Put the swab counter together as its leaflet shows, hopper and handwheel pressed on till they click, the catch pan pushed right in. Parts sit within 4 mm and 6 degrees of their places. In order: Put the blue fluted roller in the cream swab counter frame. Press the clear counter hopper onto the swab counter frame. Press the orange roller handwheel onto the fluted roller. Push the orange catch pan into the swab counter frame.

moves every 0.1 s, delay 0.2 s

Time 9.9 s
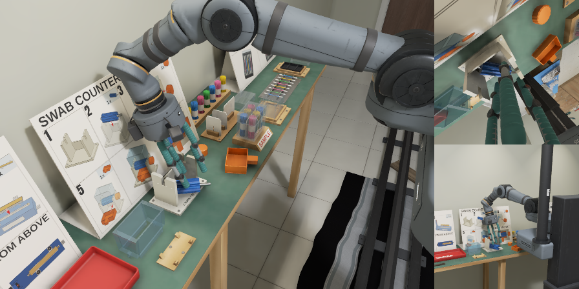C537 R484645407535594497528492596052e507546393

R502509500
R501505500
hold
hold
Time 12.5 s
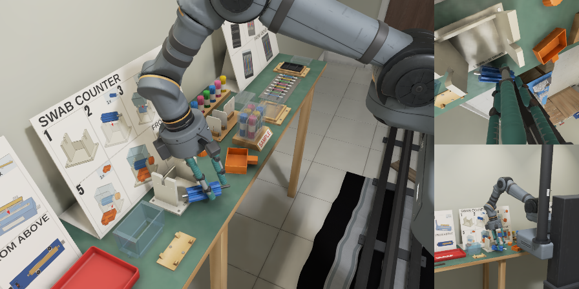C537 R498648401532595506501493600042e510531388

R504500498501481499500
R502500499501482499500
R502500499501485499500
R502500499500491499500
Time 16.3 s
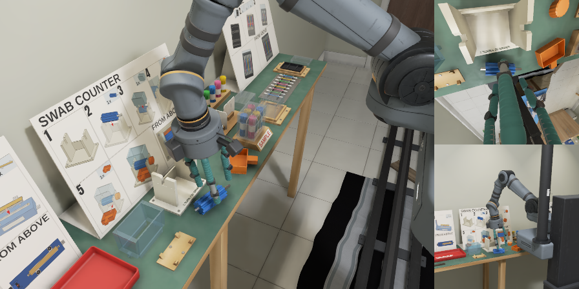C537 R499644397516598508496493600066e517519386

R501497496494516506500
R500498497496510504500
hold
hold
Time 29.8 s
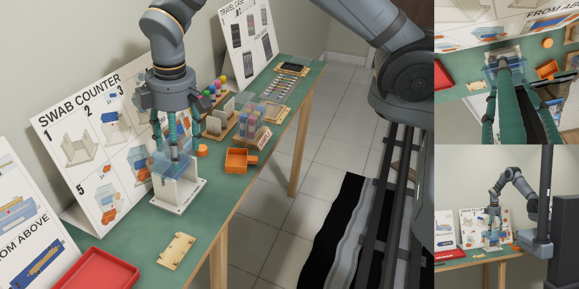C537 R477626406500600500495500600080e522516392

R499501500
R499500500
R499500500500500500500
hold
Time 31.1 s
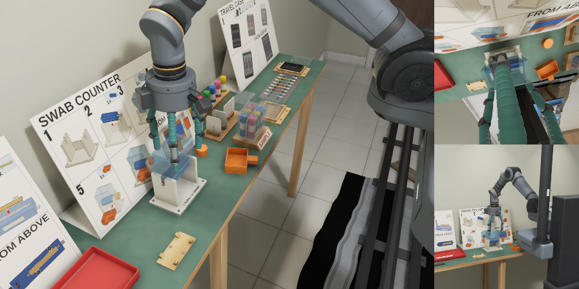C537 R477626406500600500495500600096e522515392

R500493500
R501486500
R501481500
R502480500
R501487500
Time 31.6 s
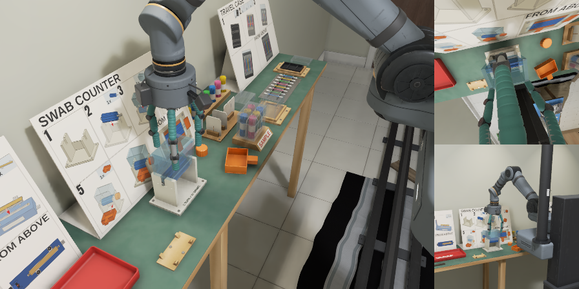C537 R478622406500600500495500600096e524513392

hold
hold
hold
hold
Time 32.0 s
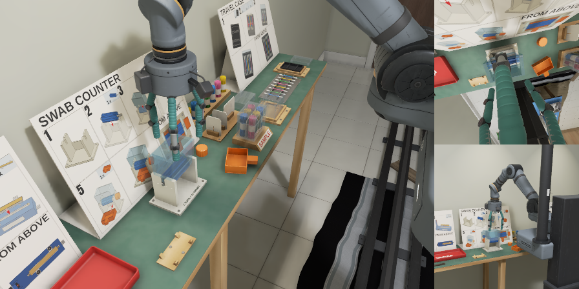C537 R478618406500600500495500600096e525511391

R510500510500496504460
R521502522500492509460
R530503533499489514460
R532505537499488516462
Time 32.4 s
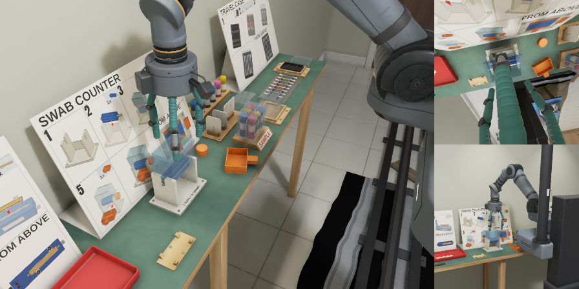C537 R480618408496600500491499600094e531508394

R525509535501488515500
R516512531502490513500
R511513528502491512500
R507516528502491511500
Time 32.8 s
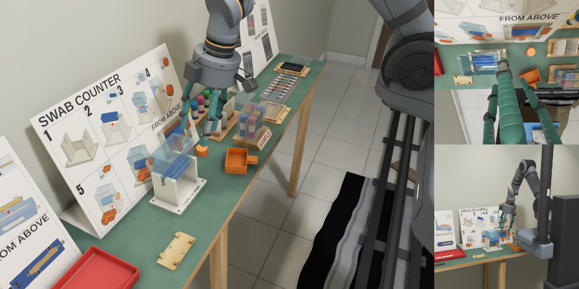C537 R492621422474597499474495597062e546504408

R503518527502491511500
R499520525502491512500
R494522523502491513500
R490525524503491513500
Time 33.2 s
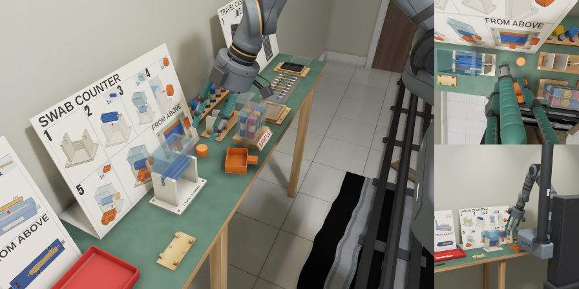C537 R495629434460592499464486592054e558515421

R488525522503492513500
R489521518503494511500
R493512511502496508500
R496504504
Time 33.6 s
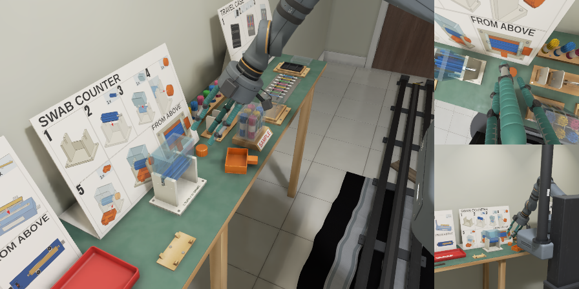C537 R492640444446584497456474586054e566535427

hold
hold
R499500500
hold
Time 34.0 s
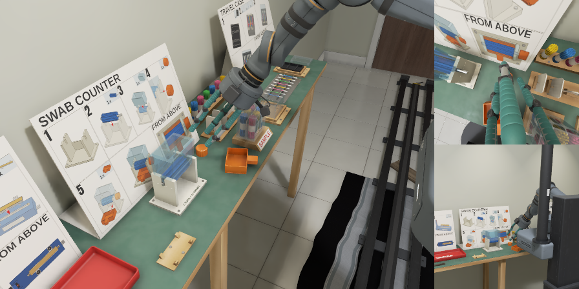C537 R491642446442581497455471585054e568538428

hold
R496510499
R492520498
R491522498
R493517500
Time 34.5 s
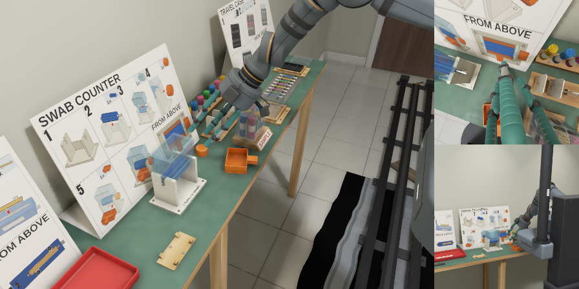C537 R489646446441581497455471585054e566542428

R496511501
R498507500
R499504500
hold
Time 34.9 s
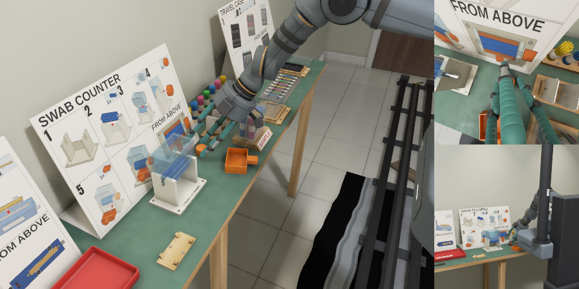C537 R487652446441581497455471585054e564548428

R500500500
hold
R500500500500500500473
hold
hold
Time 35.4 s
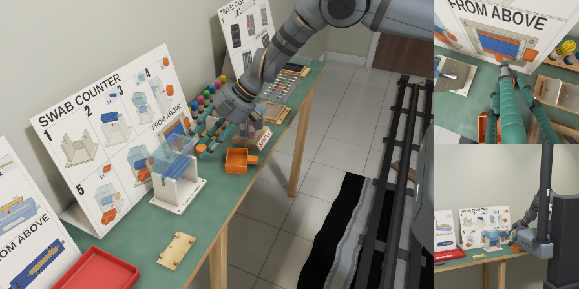C537 R487652446441581497456471585054e564548428

hold
hold
hold
hold
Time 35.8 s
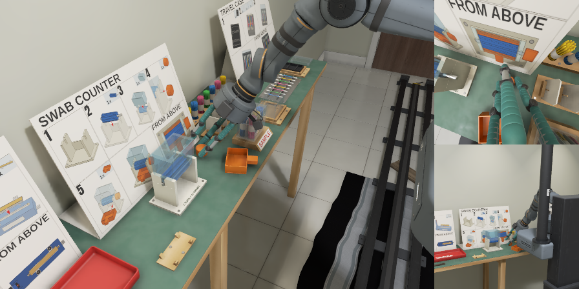C537 R487652446441581497456471585040e564548428

hold
R500498500499501500500
R500489499495504499500
R499479499490508498500
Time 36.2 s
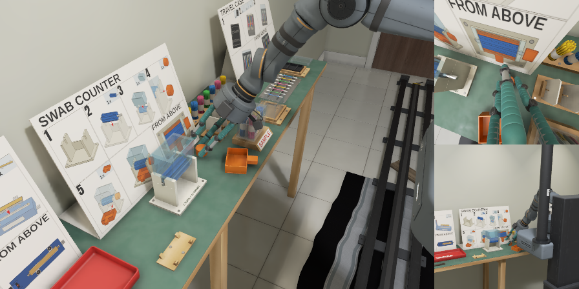C537 R487652446441581497456471585039e564548428

R499479498482513497500e485471514
R499485496476517495500e483479517
R497491496474518494500e483488517
R498493496474519493500
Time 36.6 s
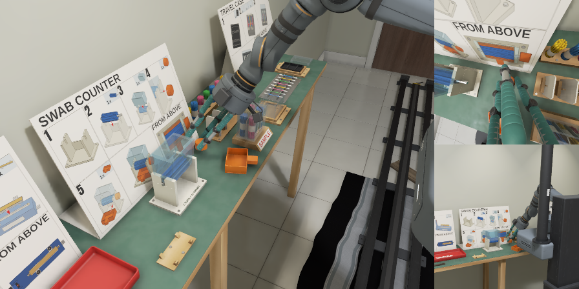C537 R487645445442581490469490595039e560538433

R499495495475519492500
R500496495475519491500
R500498495475519490500
R500499495475519490500
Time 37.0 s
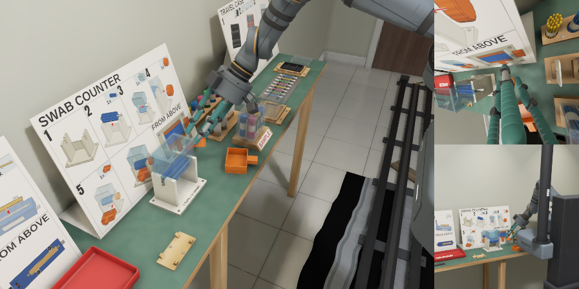C537 R486642443446580475498529596039e554536439

R500500494476518489500
R501501493476518488500
R500502493476518486500
R500503492476517486500
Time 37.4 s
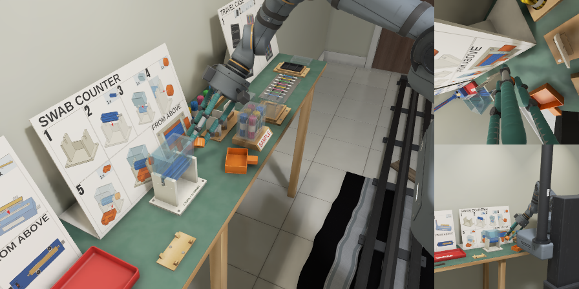C537 R486641441449576460530559575039e551541443

R501504491477517485500
R502503491477517484500
R502503491478516483500
R501504491478515483500
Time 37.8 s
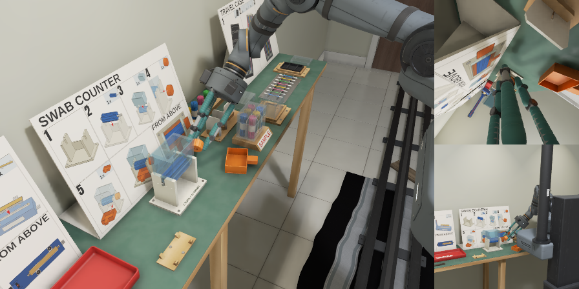C537 R486642437452570447560570539039e549549446

R501504491480514484500
R501503491482512485500
R501502493486509488500
R501501494490506491500
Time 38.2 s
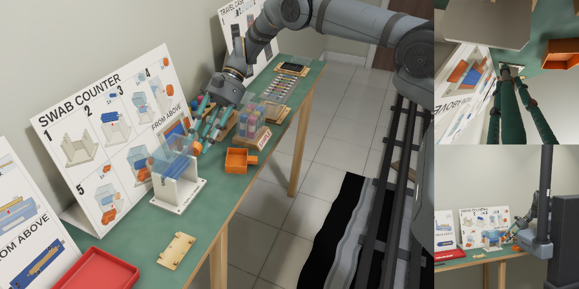C537 R487644433456562435580559502039e548559447

R501501497494503495500
R500500499498501498500
hold
hold
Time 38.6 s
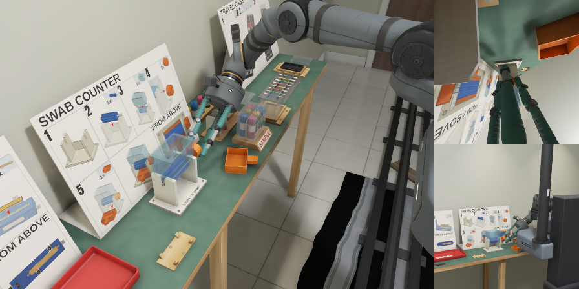C537 R487644431458558430586549488039e547564447

hold
R499500499
R498500497501500500500
R498499496
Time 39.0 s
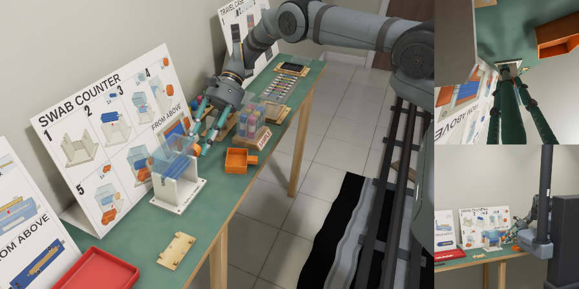C537 R487644431457558431586549488039e547563447

R498499495
R497500495
R497500495
R498500495
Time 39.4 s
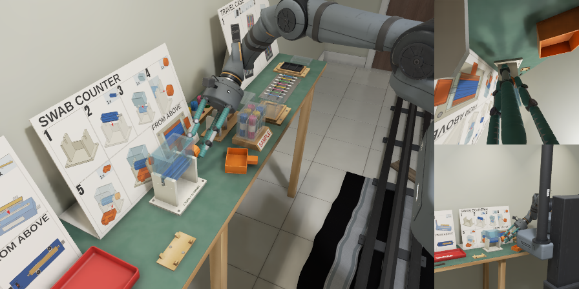C537 R486644429458559431586549489039e546561446

R498500496
R498500496
R497500495
R497500495
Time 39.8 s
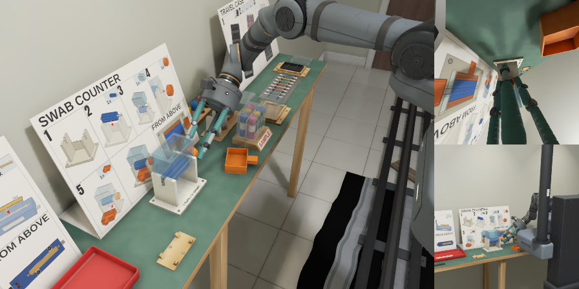C537 R485644427458559431586549489039e545560445

R498500495
R498500495
R497500495
R497500495
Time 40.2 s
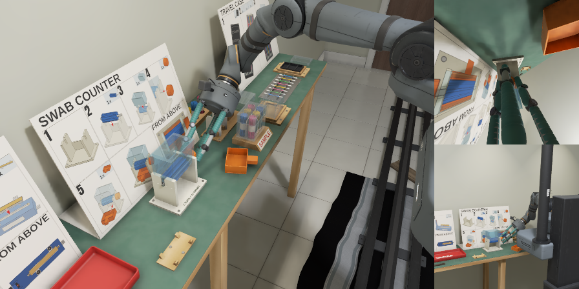C537 R484644425458559431586549489039e544559444

R496500493
R495500491
R494500489
R499500499500500500500
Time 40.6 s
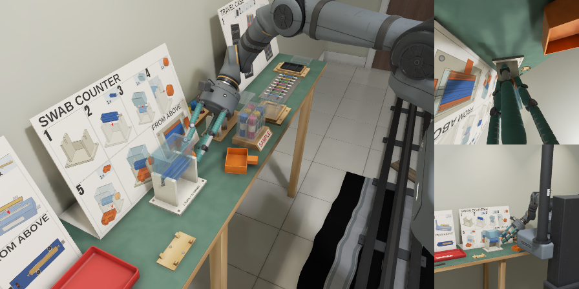C537 R484644425457559432586549489039e543559444

hold
hold
hold
hold
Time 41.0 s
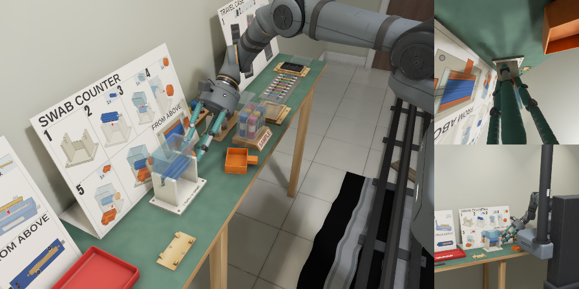C537 R484644425458559431586549489039e544559444

hold
R500500500
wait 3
R500500500500500500515
hold
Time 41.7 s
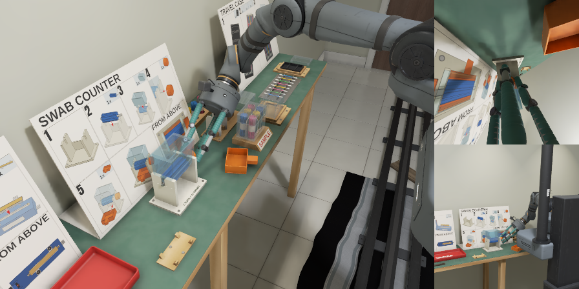C537 R484644425458559431586549489039e544559444

hold
hold
R500500500
hold
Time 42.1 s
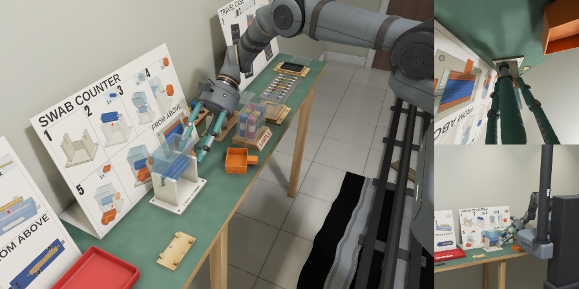C537 R484644425458559431586549489054e544559444

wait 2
R506489509501500500500
R513476516503499500500
R520463516508497501500
R523459508514494502500
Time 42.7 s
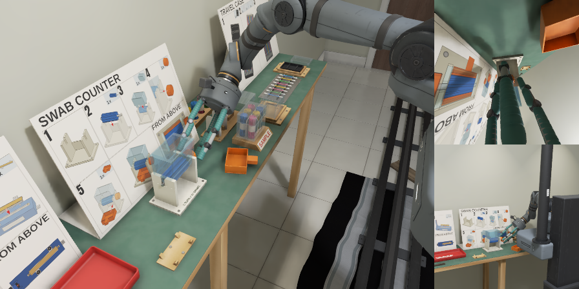C537 R486639429458561433586549490054e546554445

R529472503522489503500
R536490500528485503500
R539506501530483502500
R540516502530482501500
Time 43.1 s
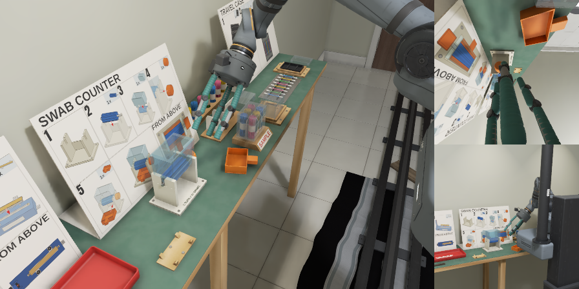C537 R499628431463577449584552518054e552526439

R540521502529481499500
R539522502528481497500
R536521502526482495500
R533519502523483494500
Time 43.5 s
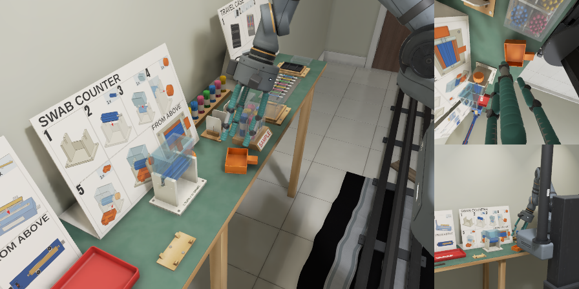C537 R515635431473594478573535558054e556513430

R527516501518486495500
R521512500513490496500
R512507500507495497500
hold
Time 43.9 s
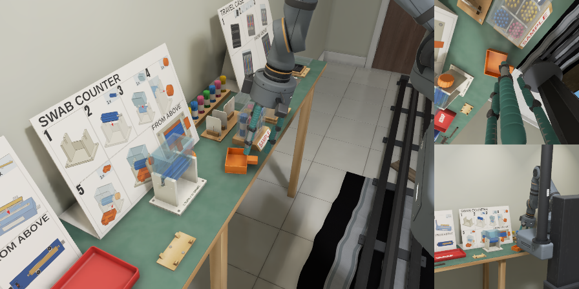C537 R527642432482598500560511579054e558513422

hold
R500500500500500500500
hold
hold
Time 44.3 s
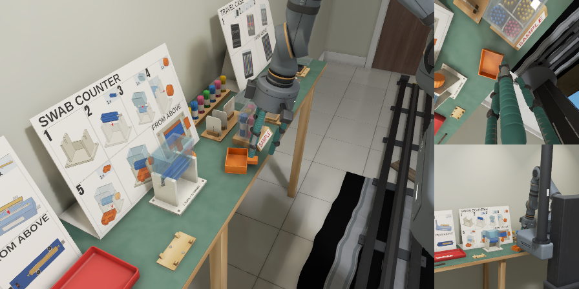C537 R528643432483599502559509580054e558514421

hold
hold
hold
R500510500500500500490
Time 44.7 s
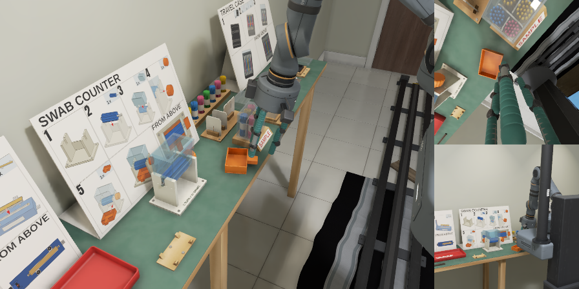C537 R528643432483599502559509580054e558514421

R500520501
R501522501
R500517501
R500511500
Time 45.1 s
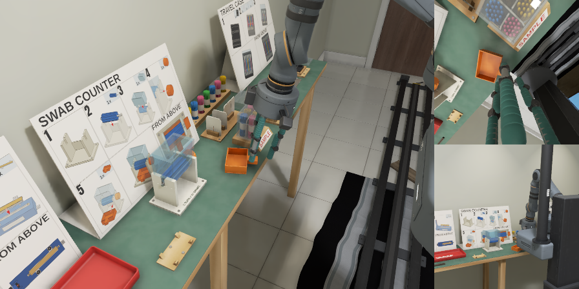C537 R528649432483599502559508580044e558520422

R500507500
R500504500
hold
hold
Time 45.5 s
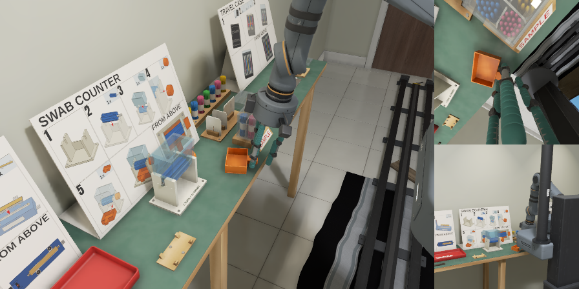C537 R528653432483599502559508580044e558524422

hold
R500500501500500500469
hold
R500500500
hold
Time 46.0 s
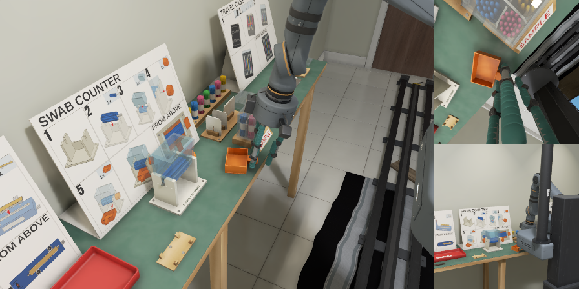C537 R528653432483599502559509580036e558524423

hold
hold
hold
hold
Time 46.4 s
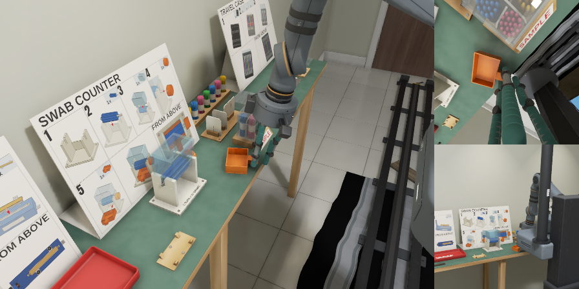C537 R528653432483599502559508580026e558524422

R498495496
R494486490500501500500
R489482479500503500500
R483486466500505499500
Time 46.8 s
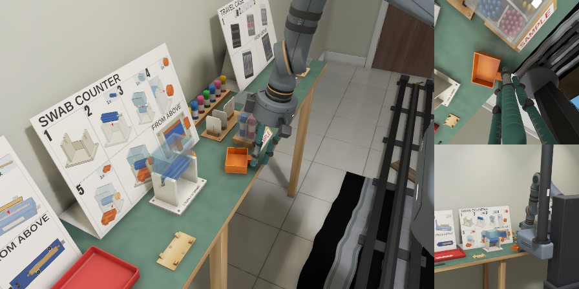C537 R527650431483598502560509580026e557521421

R478493459500507499500
R476499457500510499500
R476503457500511500500
R476505458500512500500
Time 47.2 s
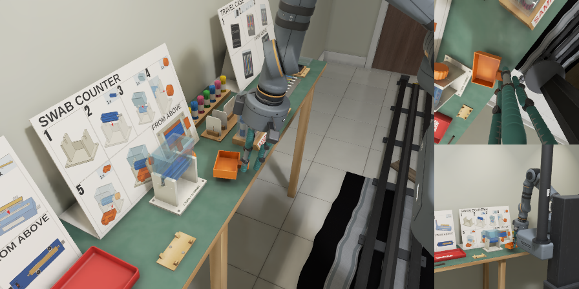C537 R518647415484599504568508573026e548517408

R477506461500511501500
R479506466500510501500
R483504471499508501500
R487503478499507501500
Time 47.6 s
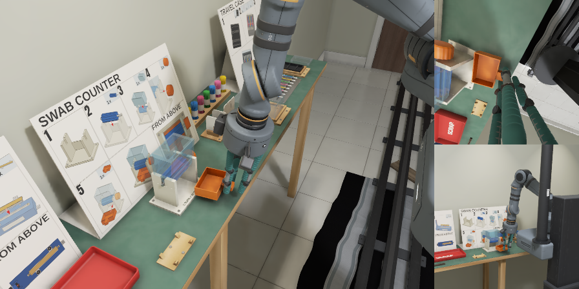C537 R508649398485599507580508560026e537520393

R491502486500505500500
R496501494
hold
hold
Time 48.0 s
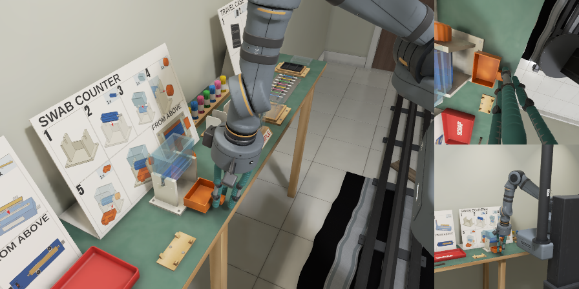C537 R504650392486599508584508554026e532520387

hold
hold
hold
hold
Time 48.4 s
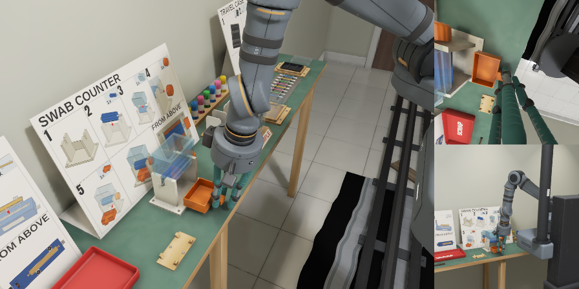C537 R504650392485599508584508554026e532521387

R493500504500501501500
R484500508
R479501510500501500500
R477501510
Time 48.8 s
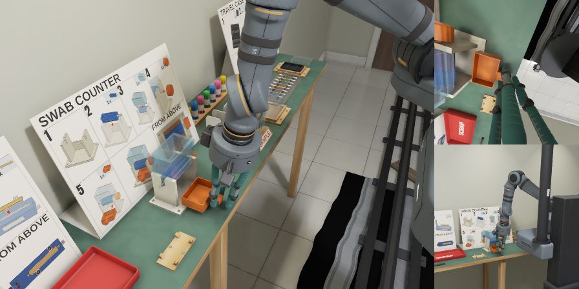C537 R501650394485598508584509553026e530521388

R477501511
R478501511
R480500510
R484500508
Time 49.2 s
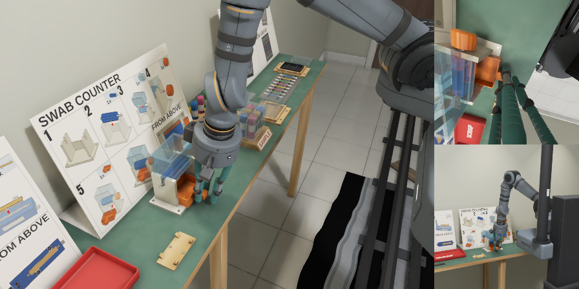C537 R491651398485599508584509553026e521522390

R491500505
hold
hold
hold
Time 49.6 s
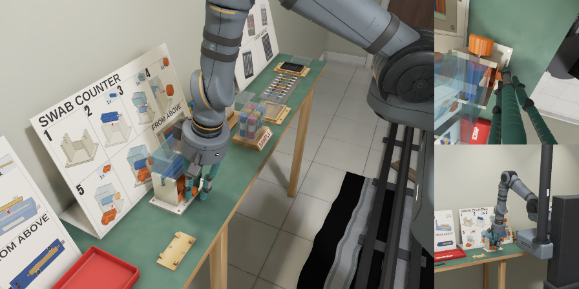C537 R487651400485599508584508553026e517522390

R498499501500500500518
hold
R499500501
R500500501
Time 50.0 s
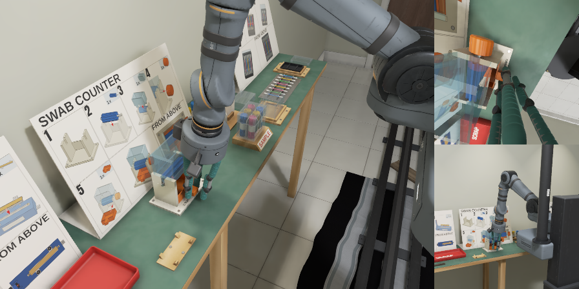C537 R487651400485599508584509553032e516522390

hold
hold
R503497498
R509491496
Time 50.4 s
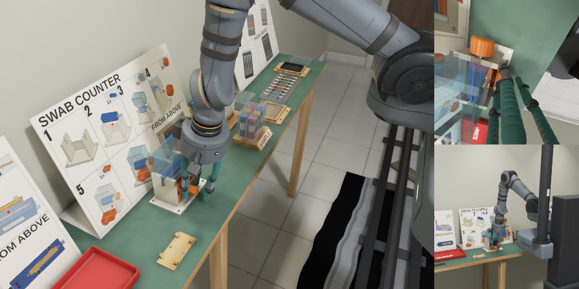C537 R487651400485599508584509553044e516522390

R515482493
R519473491
R519472491500501499500
R514478493
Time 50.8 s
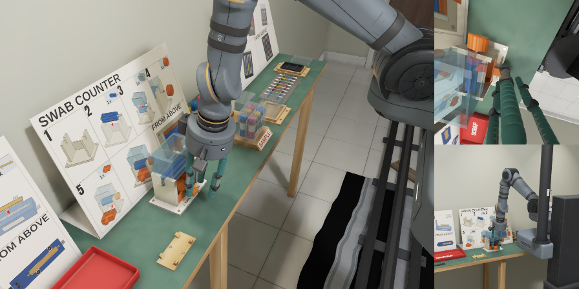C537 R492643398485598508584509553044e522514388

R510484494
R509486496e511487493
R510483497e518487494
R513476494e528482493
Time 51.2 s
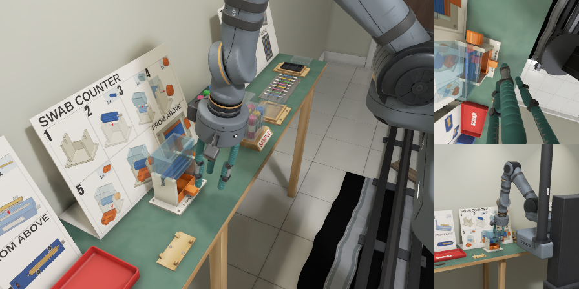C537 R497635395485599509585508552044e526506384

R512472490e528479494
R509484493
hold
hold
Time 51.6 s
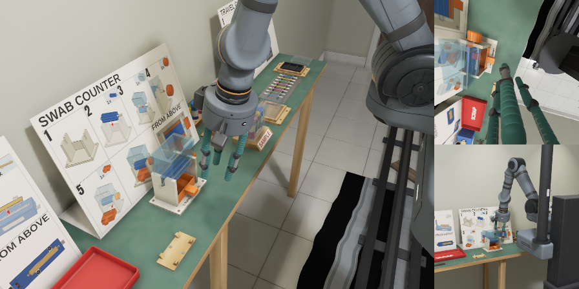C537 R501626393485599509585508552044e536500382

hold
hold
R501500500
R501500500
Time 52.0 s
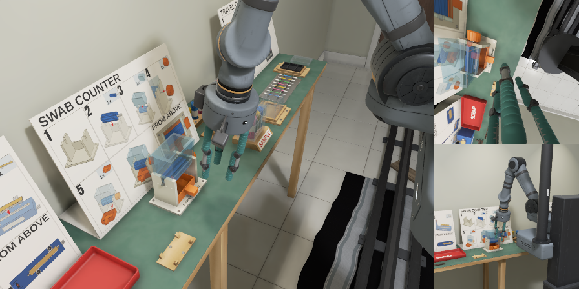C537 R501627393486599508585508552044e535500382

hold
hold
hold
hold
